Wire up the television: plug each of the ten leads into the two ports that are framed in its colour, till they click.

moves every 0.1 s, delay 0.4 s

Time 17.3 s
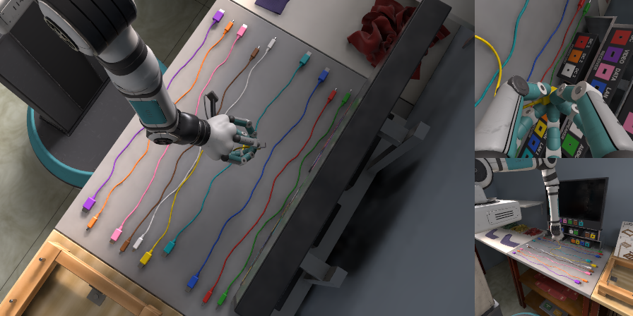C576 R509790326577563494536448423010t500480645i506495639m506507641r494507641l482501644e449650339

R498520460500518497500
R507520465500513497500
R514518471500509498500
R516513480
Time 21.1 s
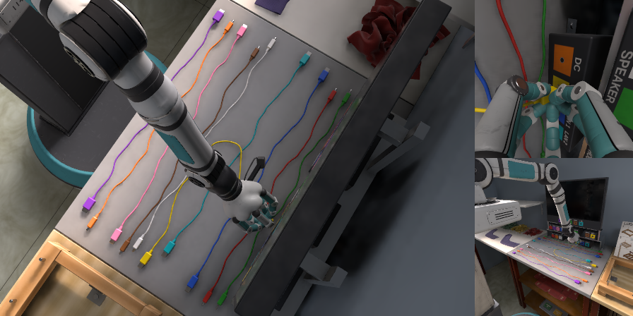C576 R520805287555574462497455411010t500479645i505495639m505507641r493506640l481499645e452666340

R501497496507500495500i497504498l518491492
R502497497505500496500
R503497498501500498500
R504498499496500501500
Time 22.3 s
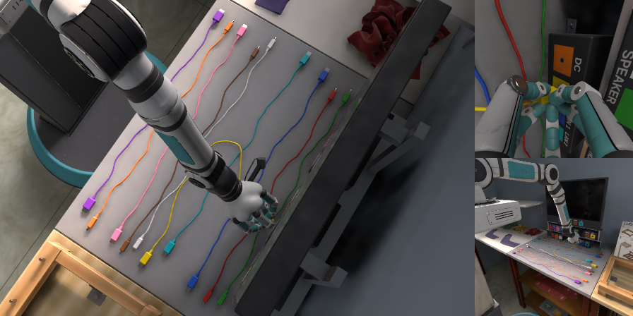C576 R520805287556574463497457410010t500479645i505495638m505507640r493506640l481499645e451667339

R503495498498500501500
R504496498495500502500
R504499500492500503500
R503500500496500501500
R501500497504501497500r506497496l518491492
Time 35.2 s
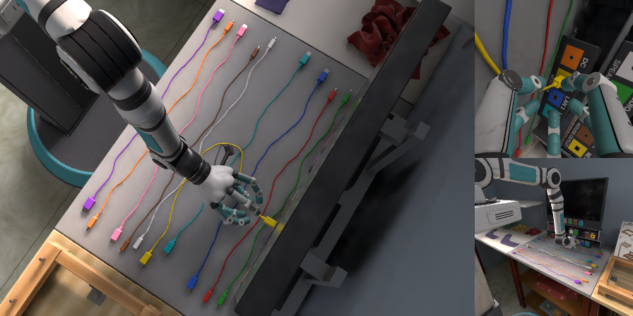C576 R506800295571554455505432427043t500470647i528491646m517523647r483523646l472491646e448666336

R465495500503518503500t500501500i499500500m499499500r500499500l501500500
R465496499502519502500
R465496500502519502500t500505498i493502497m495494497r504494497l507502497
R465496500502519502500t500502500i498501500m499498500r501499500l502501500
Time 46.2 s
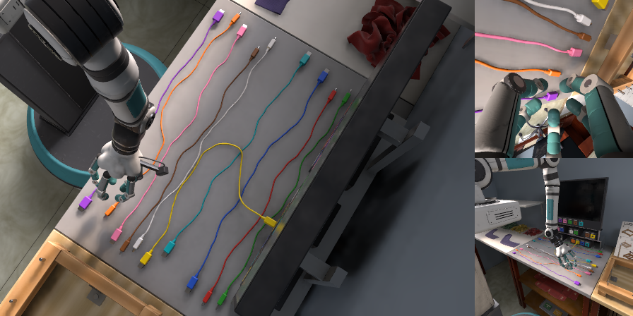C576 R425801303465579449416450480038t500473647i525492646m515522647r484522647l475492646e446650335

R493508489500502500500
R494505490500502500500t500503499i499500500m499498500r501498500l501501500
R496504495t500506499i496501500m497496500r503495500l504502500
R498504499m497496500
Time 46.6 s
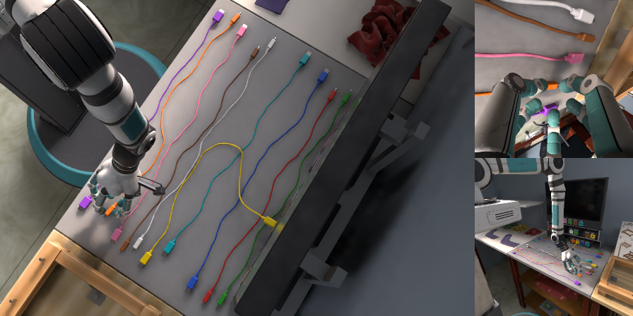C576 R422808296462579452414450486038t500473647i525492646m515522647r484522647l475492646e442657331

R499503501t500505500i495502500m497496500r504495500l505501500
R500502500t500504500i495502500m497496500r504495499l505501500
Rt500499500i495502500m497496500r504495499l500499500
Ri495501500m497495500r503495500
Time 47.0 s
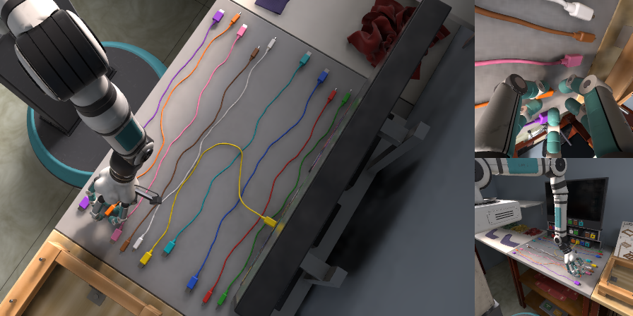C576 R420810293461579453414450488029t500478646i522493647m513519647r486518647l477493647e440659329

Ri495501500m497495500r503496500
Ri495502500m497495500r503496500
R499500501i495502500m496495500
Rt500501500i497501498m498497498r502498498l503500499
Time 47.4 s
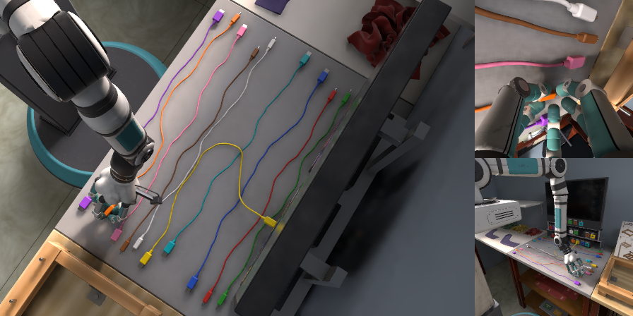C576 R421811293461579453414450488020t500480646i517495647m510514647r491513647l479495647e440660329

Rt500505498i493502495m495493494r505494495l509501496
Rt500509496i488504491m492490491r508490492l514503493
Ri489505492m492490491r508490492l514503493
Rt500505498i495504497m496495496r505496497l508499497
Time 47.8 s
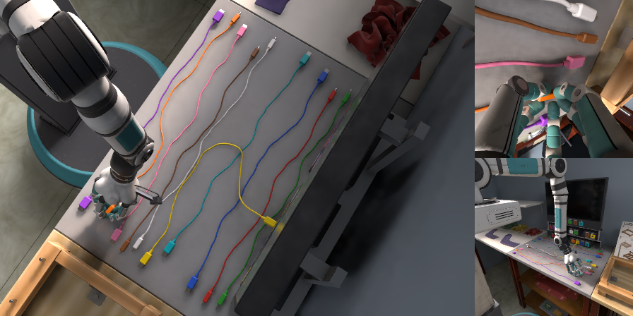C576 R421811293461579453414450488013t500480646i512496647m507509647r493509646l479495646e440660329

Rt500504498r505496497l507497498
Rl508497497
R500498500t500506497i494505496m494493495r507494495l511500495
R501490502t500510494i488507491m490488490r510489490l517502490
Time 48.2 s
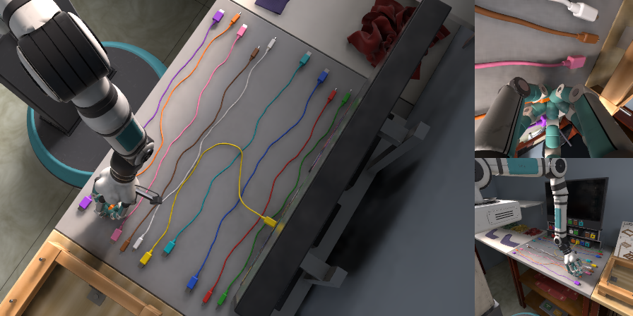C576 R421811293461579453414450488007t500482645i506495643m505507644r494505644l482498645e440660329

R504481504500499500500t500511494i487507491m490487490r511489490l518502490
R510473506499496501500t500511494m490487489r511488489
R516468508498493501500t500511494i488508491
R524468509497489501500l516500491
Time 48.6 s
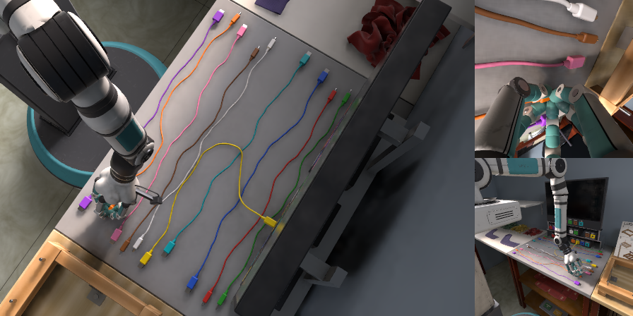C576 R421810293461579453414450488006t500483645i506495643m505506644r494504644l483498645e440658329

R530472508497485502500t500513493i488508490m489486488r512488488l518500490
R533480508496483502500t500512494i489507492m490487490r511489490l516499492
R533486506496482502500m490487489l516499491
R532491506496482502500t500513493i489508491m489486488r512488489l518499490
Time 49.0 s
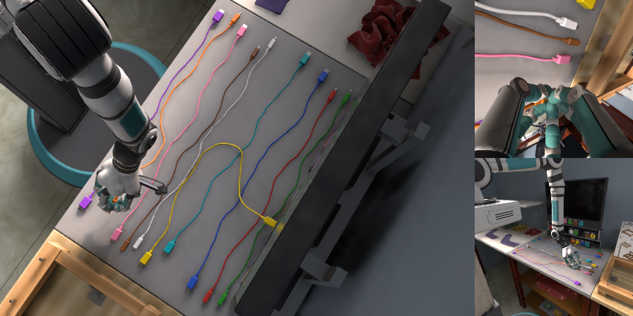C576 R428797296466577447416449480005t500483645i504495642m505506644r494504643l484499644e444647335

R532493506495482501500t500512493i490507492m489488489r511489490l517499491
R532495506495482500500
R532495506495482500500
R532496506495482500500
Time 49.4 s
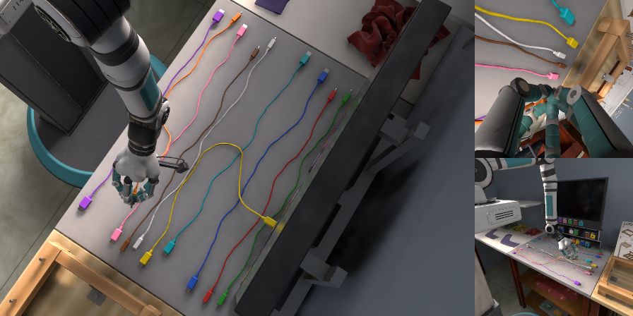C576 R443790299479573435426445462005t500483645i503495642m506505644r495503643l484499644e451643344

R531498506496482500500
R531499506496482499500
R531499506495482499500t500513493m489487489l517498491
R530500506495482498500t500514492i489508491m488486488r512488488l519498490
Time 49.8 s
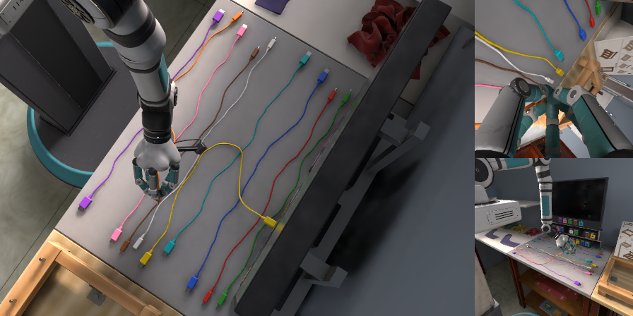C576 R458788301497567426438441448005t500483645i503495642m506505644r495503643l484499644e456644350

R530501506496481498500t500513493i490508492m489487489r511489490l517497491
R531502505496481498500t500515491i488508490m487485486r513487487l520498489
R531502505496482498500t500514492i490508492m488486488r512488489l518497491
R530503506496482497500t500513492m489487488r511489489l517497491
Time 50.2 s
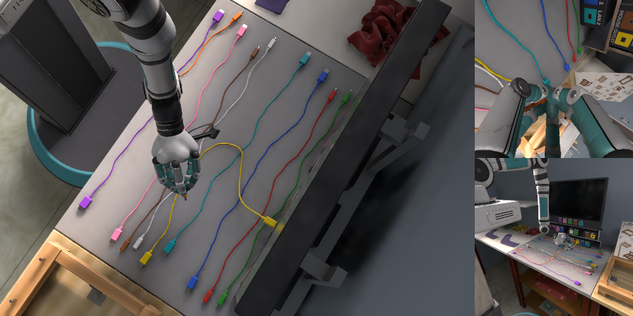C576 R473788304518562424453437438005t500483645i502495642m506505644r495503643l484499644e459647353

R530505505496482497500t500514492i489508491m488486488r512488488l519497490
R531507504496482497500t500516490i487509489m487484485r513486486l521498488
R532512502497482497500t500518489i484509487m485482483r515484484l524498486
R533522499498484497500t500519488i483510485m484481481r516483482l525499484
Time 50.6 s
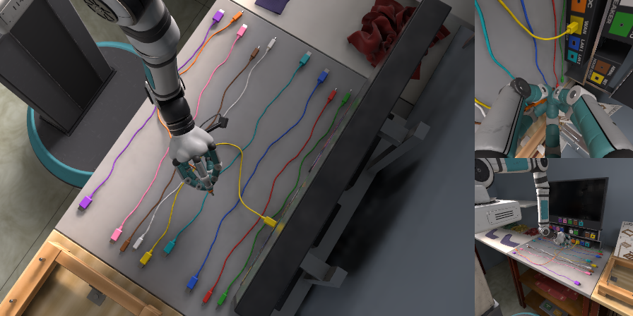C576 R488789307541557428470434431005t500483645i502495641m506505644r495503644l484499645e460652353

R533530495498486497500l525498485
R532527491498490498500
R529519488499494498500
R522512489500496499500
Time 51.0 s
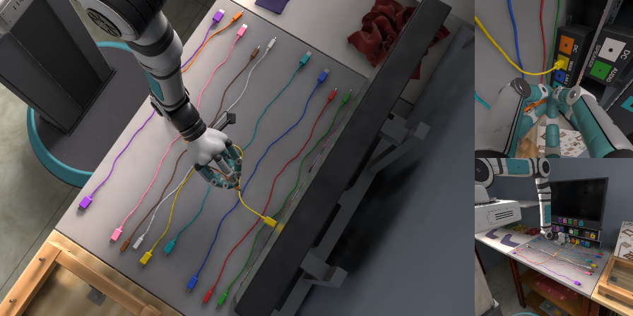C576 R503795308560551438485432428004t500483645i502495641m505505644r495503643l484499644e460661350

R514508491
R507503494
hold
hold
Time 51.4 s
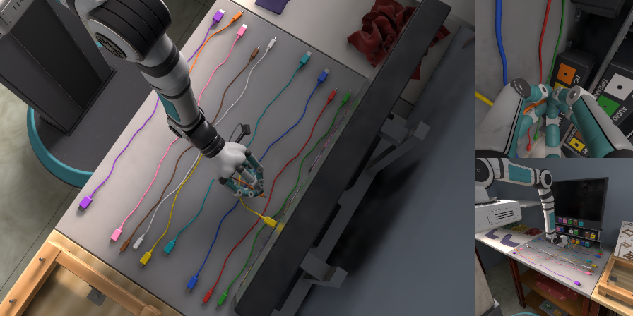C576 R516805305567549444491430429004t500483645i501495641m505505644r495503643l484499644e459674349

hold
R499499500i484510486l525497485
hold
R502498498
R508497495498499499500t501517489i487509489m486484485r514485485l522495488
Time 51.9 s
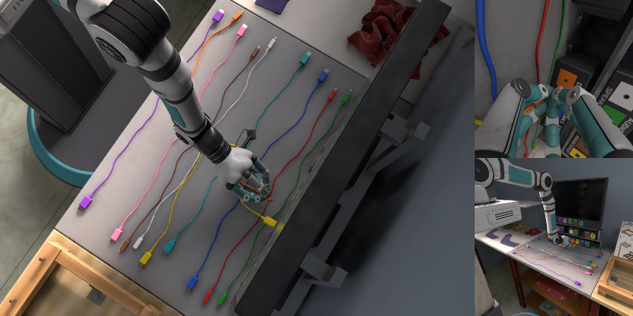C576 R518806303568549445492431428004t500483645i501495641m505505644r495503643l484499644e458675349

R512496493497498499500t500512493i491508493m489488489r511489490l517501490
R512496493498498499500
R510497493499499499500
R507498495
R505498496
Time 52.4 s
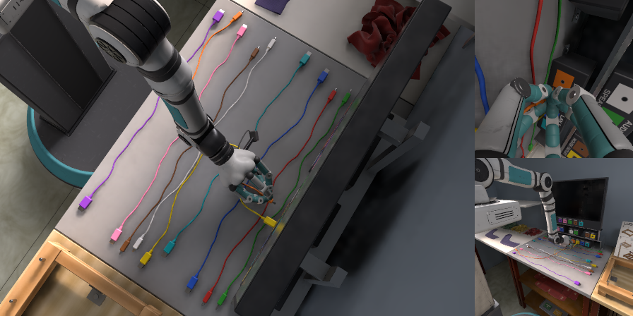C576 R521805301569547445492429430005t500483645i502495641m506505644r495503643l484499645e458677349

R503499497
R502500498
R502499498
R502499498t500514492i489508491m488486487r512487488l519501488
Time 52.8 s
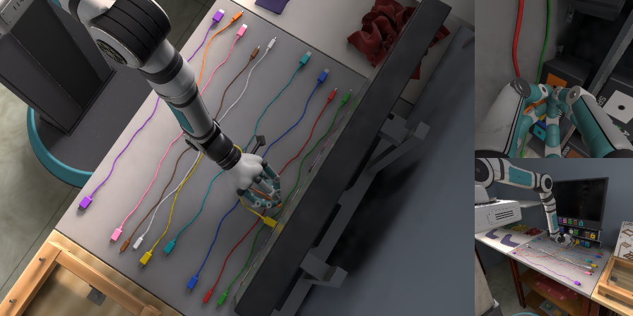C576 R525804299570546445492428431005t500483645i502495641m506505644r495503644l484499645e458677349

R502499498t500516491i487509489m486484485r513485485l522502486
Rt500518490i484510487m485482482r515483483l524503484
Rt500518489i484510486m484481481r515482482l525503483
Rt500518489
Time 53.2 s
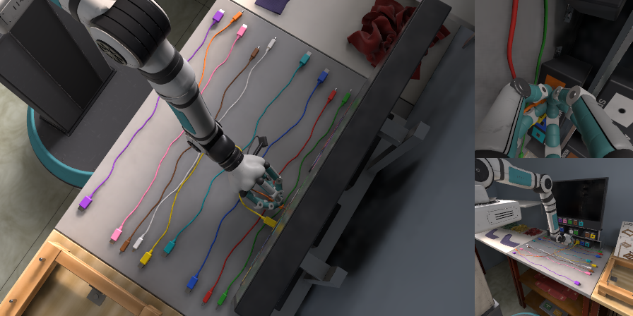C576 R526805299570546445492429430005t500483645i502495641m506505644r495503644l484499645e458678349

R501498498
R501497497
R502497497
R503499498
hold
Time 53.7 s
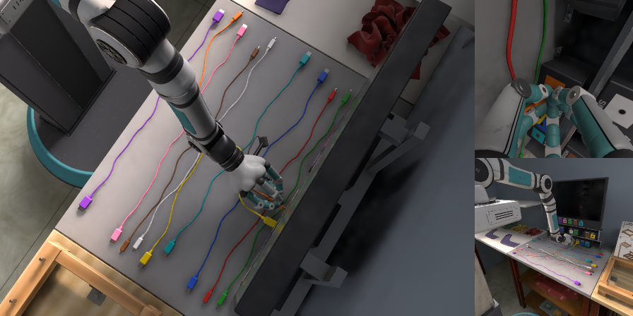C576 R526805299570546445493429430004t500483645i502495641m506505644r495503643l484499644e458678349

R501500497
R501500496
R502498495
hold
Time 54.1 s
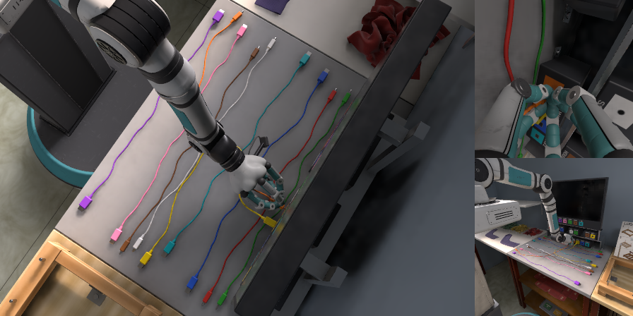C576 R527804298570546445493429430004t500483645i501495641m506505644r495503643l484499644e458678349

R503497497
R503498498
hold
R503499497
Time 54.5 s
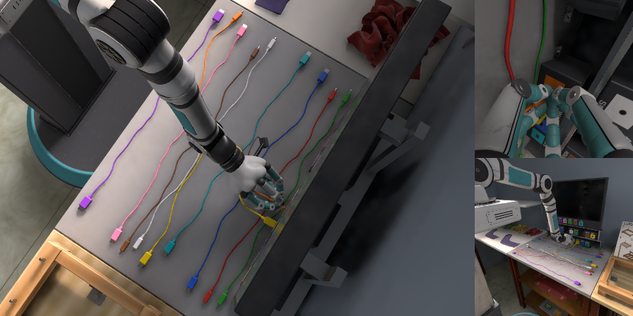C576 R527804298570546445493429430004t500483645i501495641m506505644r495503643l484499644e458678349

hold
hold
hold
R503498496
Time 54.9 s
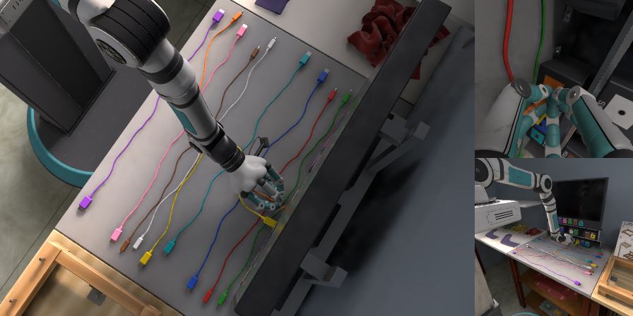C576 R527805298569547445493429430004t500483645i501495641m506505644r495503643l484499644e458678349

R504497495
R505498495
R506499496499500499500
R506500495
R507500493
R507499492
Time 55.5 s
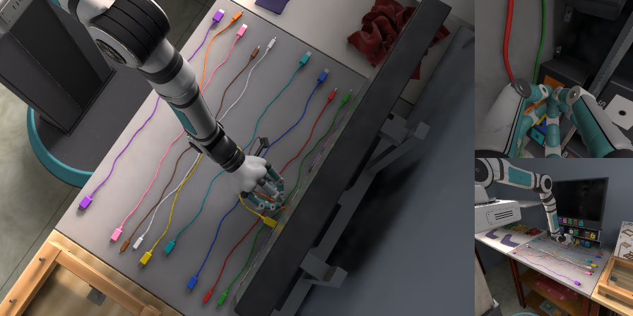C576 R527804298569547445493429430004t500483645i501495641m506505644r495503643l484500644e458678349

R508498491
R509498491
R510499492
R509499493
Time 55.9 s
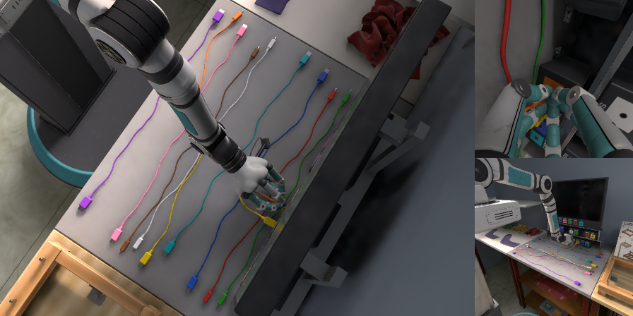C576 R528805297570546445493429430004t500483645i501495641m506505644r495503643l484500644e458679349

hold
hold
R509498492t500516491i487508489m486485485r513485485l522503486
R508497492t500507496i500503498m495496494r505497494l510500494
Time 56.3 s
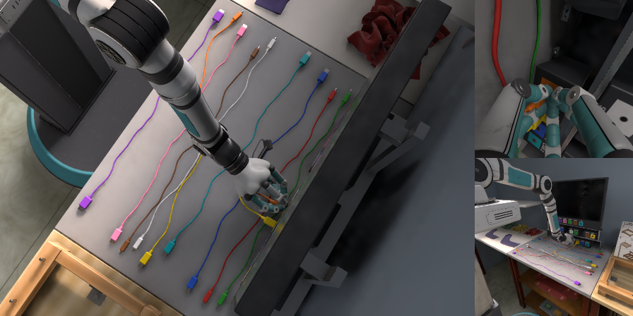C576 R529805297570547445493429430004t500483645i501495640m505504644r495503643l484500644e458680349

R507496493t500496501i516498505m505511502r494512502l497496501
R506495493t500493502i522496507m509516504r491517504l492494503
R505494494t500492501i521496507m510518505
Rt500496501i515499505m512521508r493514505l495494502
R505493495t500499500i515499505m513522509r494513504
R505494495i515500505m514523509r495512504l500498500
